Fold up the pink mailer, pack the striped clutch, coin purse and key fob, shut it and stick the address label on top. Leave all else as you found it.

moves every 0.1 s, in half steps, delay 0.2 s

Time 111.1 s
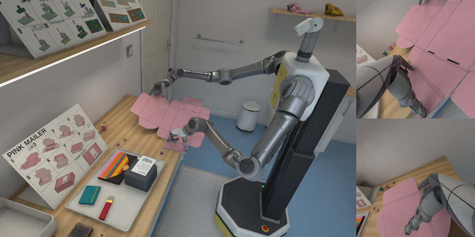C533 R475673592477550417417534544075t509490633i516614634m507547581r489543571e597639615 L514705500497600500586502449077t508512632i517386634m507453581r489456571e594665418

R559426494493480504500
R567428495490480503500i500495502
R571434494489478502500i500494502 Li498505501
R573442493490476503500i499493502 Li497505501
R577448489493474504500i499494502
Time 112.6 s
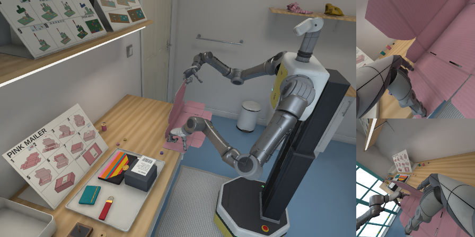C533 R537641584525541412404526485073t509490633i516611635m507547581r490544571e629648643 L514705500499600500585501448076t509512632i516387634m507453581r489456571e592664419

R585534477493494498500 Li499514503
R583542476493494498500
R580550479495494497500 Li500514503
R575556480495494497500 Li500513503
R571562481496494498500
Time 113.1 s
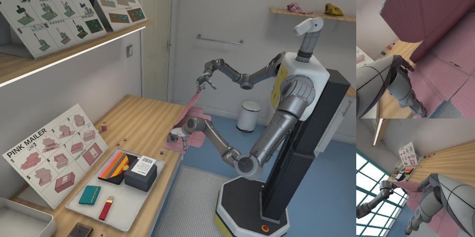C533 R561650578529536411405525479073t509490633i517612634m507547581r490544571e650658645 L514705500499600500586501448075t509512632i515389634m507453581r489456571e592664419

R567568482497496500500
R561574482i499501499 Li501513503
R554578483
R545576485i499502499
R526548491
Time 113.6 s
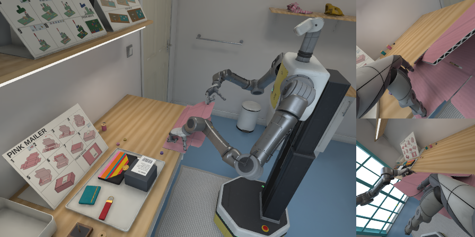C533 R580669574532533411406525476073t509490633i517611635m507547581r490544571e671666640 L514705500499600500586501449074t509512632i515390635m507453581r489456571e592664419

R510516497i499503499
Ri499503499
Ri499503499 Li501512503
hold
hold
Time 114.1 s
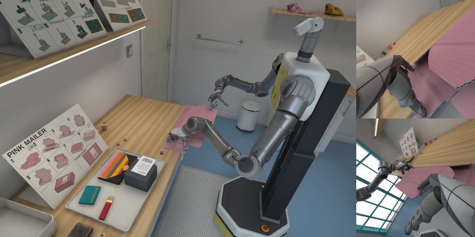C533 R585677572532533411406525476074t509490633i517613634m507547581r490544571e679669637 L514705500499600500586501449074t509512632i516390635m507453581r489456571e592664419

Ri498501499
R492486499
R473452505
R455424512
R444418514
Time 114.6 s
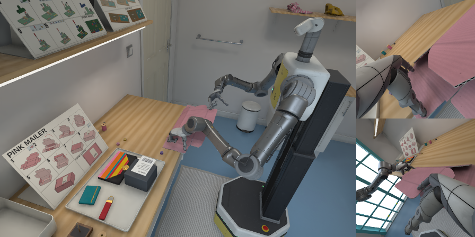C533 R583675573532533411406525476073t509490633i516610635m507547581r490544571e678669638 L514705500499600500586501449074t509512632i516390635m507453581r489456571e592664419

R436422515i500505498
R432428516502502499500e421474513
R428436517503504500500i501506498
R422442517504504502500
R418448518504504502500i501503499
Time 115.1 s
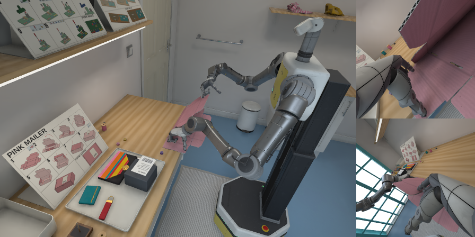C533 R566654577532534411406526477073t509490633i515610635m507547581r490544571e659661644 L514705500499600500586501449074t509512632i516390635m507453581r489456571e592664419

R413456519504504502500i500501500
R410466522506504500500
R408474521507506502500i500501500 Li501512502
R406482520507508502500
R405492518506512500500
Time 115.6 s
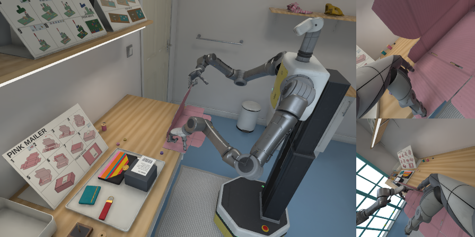C533 R542642583529538412406526480074t509490633i516613634m507547581r490544571e636651645 L514705500499600500586501449074t509512632i516390635m507453581r489456571e593664419

R405500516504518499500 Li501512503
R408510513503526495500
R429512516505522496500
R483502520514500504500
R526492527521482509500
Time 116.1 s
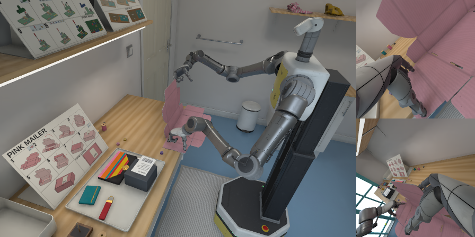C533 R516642588517540410404529495073t509490633i516611635m507547581r490544571e618642639 L514705500499600500586501449074t509512632i516391635m507453581r489456571e593664419

R546488532523474512500
R546488532523472512500
R546488529522470510500
R545490527522470510500
R543492526522470510500
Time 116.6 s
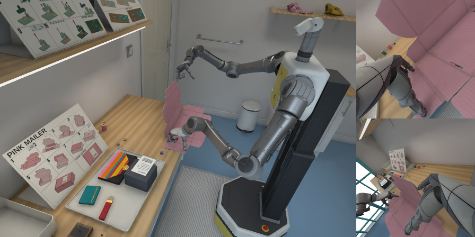C533 R524640597528558423404523482073t509490633i516611635m507547581r490544571e618636644 L514705500499600500586501449074t509512632i516391635m507453581r489456571e593664419

R544496520522470510500
R541506507522472513500
R536516496522472516500
R535520491522472516500
R535520491520472514500
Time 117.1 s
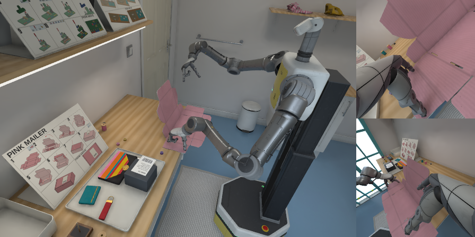C533 R536641603538575446410518461073t509490633i516611635m507547581r490544571e621630649 L514705500499600500586501449074t509512632i516391635m507453581r489456571e593664419

R538520491519472516500
R536520493519474516500
R535520491520474517500
R523528483518472518500
R501542467515474521500
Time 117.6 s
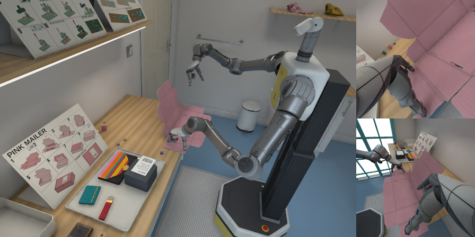C533 R545647602535589472420513442073t509490633i516611635m507547581r490544571e625632651 L514705500499600500586501449074t509512632i516391635m507453581r489456571e593664419

R482552458513474521500
R476556454511474522500
R478556453511474525500
R478558453512474526500
R479558454512476526500
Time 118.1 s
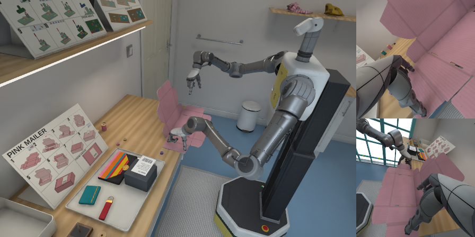C533 R543661594521597491434507425073t509490633i516611635m507547581r490544571e625637648 L514705500499600500586501449074t509512632i516391635m507453581r489456571e593664419

R479558454511476525500
R478558456511474525500
R478558456512474526500
R478560456512476524500
R479566457510480521500
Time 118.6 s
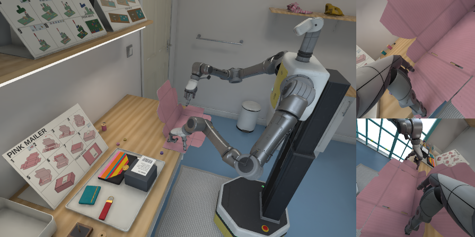C533 R536677582498600505454503411073t509490633i516611635m507547581r490544571e622646640 L514705500499600500586501449074t509512632i516391635m507453581r489456571e593664419

R478574459506486516500
R476586460502492509500
R480584467
R491560484
R499536496
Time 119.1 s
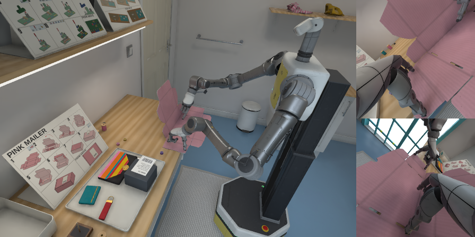C533 R529697571484598510467504406073t509490633i516611635m507547581r490544571e620654630 L514705500499600500586501449074t509512632i517391635m507453581r489456571e593664419

R501528502
R501524502
hold
hold
hold
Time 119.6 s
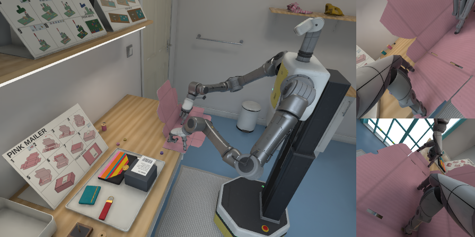C533 R528705570482598508467502406074t509490633i515612634m507547581r490544571e621657626 L514705500499600500586501449073t509511632i517391635m507453581r489456571e592664419

Ri502501500
hold
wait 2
Ri502500500
hold
hold
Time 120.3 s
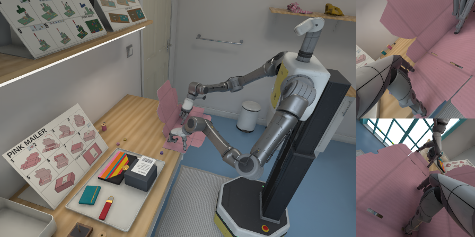C533 R528705570482598507467501406074t509490633i516612634m507547581r490544571e622658627 L514705500499600500586501449073t509511632i516391635m507453581r489456571e592664419

hold
Ri502500501
hold
hold
hold
Ri503500500
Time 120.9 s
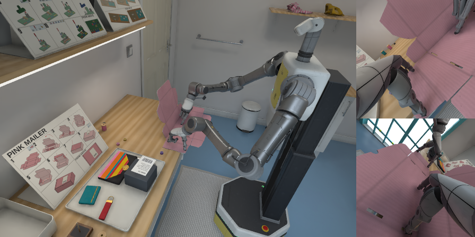C533 R528705570482598507467501406074t509490633i516612634m507547581r490544571e622658627 L514705500499600500586501449073t509511632i516391635m507453581r489456571e592664419

hold
Lt501494502
L510496499500500500500t502490502i500508501
L519466507504498505500i500507501
L541452523509496513500i500502499
R504514502 L566462540517496525500t499500500i500497499
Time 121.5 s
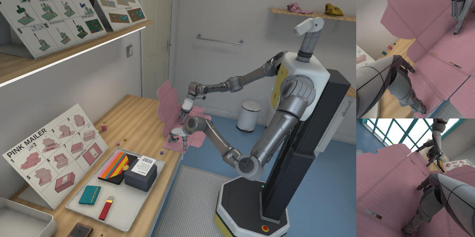C533 R527705570482598507466501406073t509490633i517610635m507547581r490544571e621658627 L515704500498600501586502449063t510504634i517398636m507453581r489456571e593664419

Ri502503499 L583476550520494533500t500489501i500510501m500500498r500500499
L587480552522494534500t500499500i499501500m500500499r500500501
Ri502504499 L585482553522494534500t500499500i500502500r500500501
L584484552522492534500t499492500i500509500m500500498r500500498
L583488553520494533500t500502499i500498499m500500501r500500499e639544557
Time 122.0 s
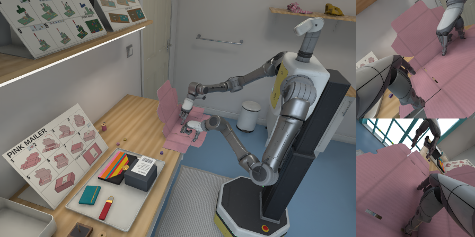C533 R528705570482598507466501406073t509490633i517611635m507547581r490544571e622658627 L533694512472595516584532457054t511497635i516402636m507453579r489456571e613676422

L580498550520494533500t500498500i500501500m500500501e646532562
L573522548518494530500t499506499i500492499r500500501e653520574
L563548543515494524500r500500501e641508574
L545564540511498519500e594500557
Ri502500500 L523570539510500515500e533500529
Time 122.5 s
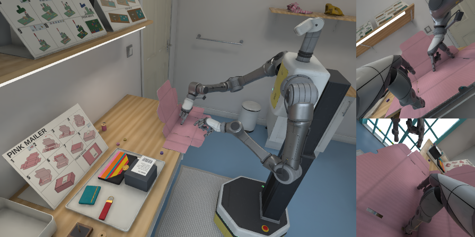C533 R528705570482598507466501406074t509490633i516613634m507547581r490544571e622658627 L553694526445579528573562470054t511497634i516401636m507453580r489456571e652687438

L493552532e477504507
L467524523504502502500e439508494
Ri502500500 L461502513e434508491
L470494508500502500500e451506492
L480484504499502496500e469504498
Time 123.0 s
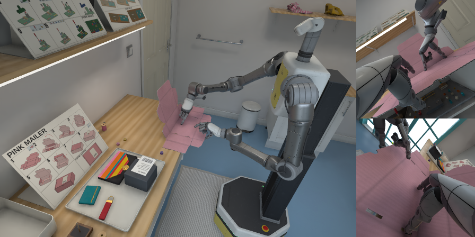C533 R528705570482598507466501406074t509490633i516612634m507547581r490544571e621658626 L552706534438571532567570475057t510499634i516399635m507453580r489456571e657688445

L489474502498504491500
L487460503497504481500t501496501
L480450507495506473500
Ri505502500 L474452512491508465500t501494501
Ri506501500 L466458513488508465500
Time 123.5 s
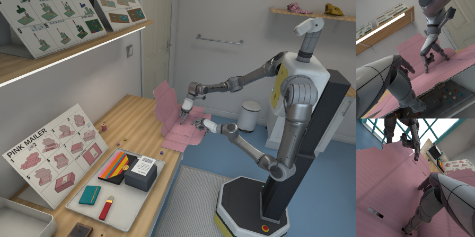C533 R527705570481598507466500406074t509490633i514612634m507547581r490544571e621658626 L548699535446578533573562472061t510503633i516399635m507453580r489456571e647688443

R506518500506500495500i507501500 L462466517486506465500t501492501
Ri507501500 L459474517484506466500t501492501
R506516500i508502500 L459482517484504466500t501492501e386472530
L456492517484504466500t501493501
Ri508503499 L453500516481504466500
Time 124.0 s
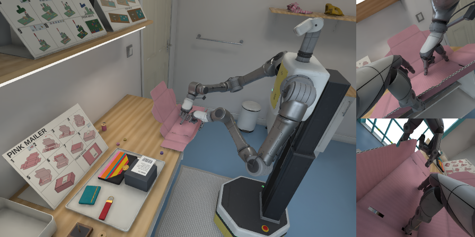C533 R527705570481598507465500406074t509490633i514612634m507547581r490544571e622658627 L539692539475593526586534462058t510500633i516399635m507453580r489456571e617685443

Rt500501500 L453508516481502466500t501493501
Ri508503499 L459512514483502467500
L468512512481502469500t502489502
Ri508503499 L477510507481502469500
Ri508502499 L485510505484502469500t502488501
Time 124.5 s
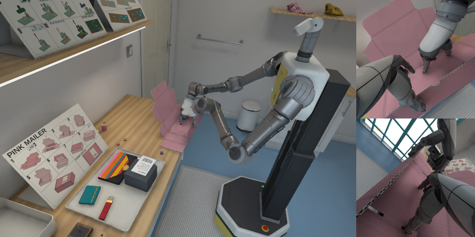C533 R527705570481598508465501406074t509490633i516614633m507547581r490544571e622658626 L530695542506599511591499457061t510503633i516399635m507453580r489456571e594677454

L488512505484500469500t502489501
L488512505483500467500t502489501
L488510505489502478500
Rt500499500 L490510503498502494500
L493508501501500504500
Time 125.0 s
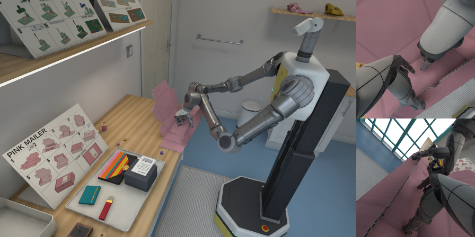C533 R527705570481598508465501406074t509490633i517614633m507547581r490544571e622658626 L527699543535594495585467460057t510499634i516399635m507453580r489456571e581669465

Ri507502499 L497506500
L509498495499502496500t501492500
L526488491498506486500t501493500
L535484486500514482500t501495500
L535486483504522486500t501497500
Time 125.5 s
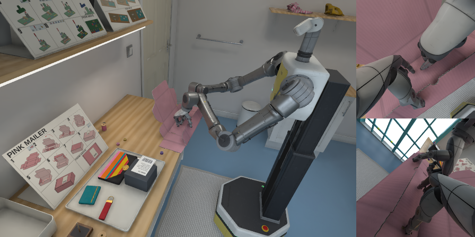C533 R527705570481598508465501406075t509489633i517615633m507547581r490544571e622658626 L527699543537593494584464459053t511495634i516399635m507453580r489456571e580668466

Ri506502499 L538494483508522493500t500499500
Rt500501500 L545504482508516501500t500501500
L541512486507510502500t500502500
L520520493504504502500t500503500
R507500499 L506524498t500503500
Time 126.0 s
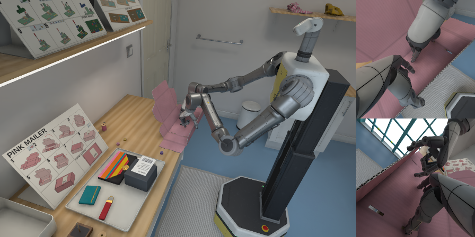C533 R527705570482598508465501406075t509490633i517615633m507547581r490544571e622658626 L538698539541591492574462445052t511494634i516399635m507453580r489456571e583670461

R509480498 L502526499
R509454513i503503499 L505528496t500500501
R510428536i498502499e499474533 Lt500499500i500495500
R514422556i495500499
R519428571i495499500 Li499493500
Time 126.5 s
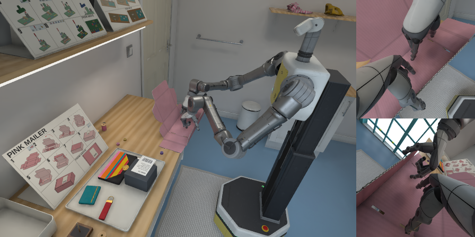C533 R529698572482598509466503406074t509490633i522613634m507547581r490544571e621656628 L539700539538592495575466443056t510501634i517403635m507453580r489456571e586672459

R516450558 Li499491500
R508478525
R500494503 Lt500498501i500489499
Li500488498
Li500487497
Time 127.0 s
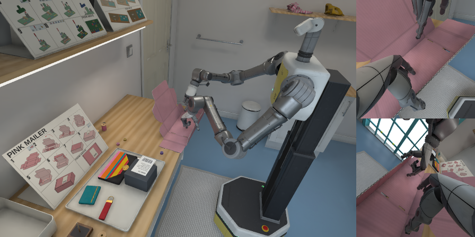C533 R533686584483598510466503406073t509490633i517612634m507547581r490544571e625650639 L539700539537593495575467443055t510500634i516404637m507453580r489456571e586673458

Li500486497
Li500486497
R500502503 Li500485497
Li500484497
hold
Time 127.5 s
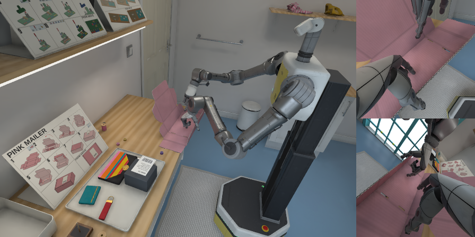C533 R533685584483598510466503406073t509490633i517612634m507547581r490544571e625649639 L539700539537593495575467443056t510500634i516403636m507453580r489456571e586673458

Lt500498500i500483497
hold
R500500500499504498500t501505501i500498501 Li500482497
R505498503488518495500t501508501i499495501 Li500481496
R509494508479532491500t502511501i500492501
R512494511475538490500t502510500i500490500 Lt500499499i500480495
R513496510474540488500t502510498i500490500 Li500479495
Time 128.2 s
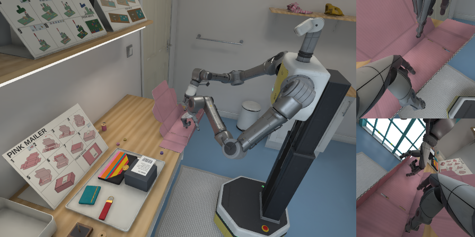C533 R533686585485599507460501408067t510495634i516609635m507547581r490544571e626650639 L539700539537593495575467443055t511499634i516402636m507453580r489456571e586673458

R513496510474540488500t502510495i500490498 Li501479495
R513496510475538490500t503510492i500490495 Li501478495
R513498510475538490500t503510490i500490491
R513496510475538490500t501504495i500491490 Lt500500501i501477495
R515496511475538490500t501502497i500496495 Lt500501501
